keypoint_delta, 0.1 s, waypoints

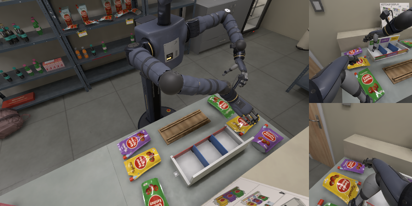R 464 663 498, 43 88 22, 56 -6 -83, 96, tips 15 -19 119, 21 113 120, 4 113 121, -12 114 117, -28 111 97. L 468 637 740, -48 82 -30, -48 4 88, 96, tips 16 19 119, 21 -113 120, 4 -114 121, -12 -114 117, -28 -111 97. Base. Camera 1658, -4 75 66, 100 5 0

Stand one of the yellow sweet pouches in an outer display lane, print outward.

R500546500t500500500i500500500m501500500 L500546500t499501499i500500500m500500500r500500500 B500500500
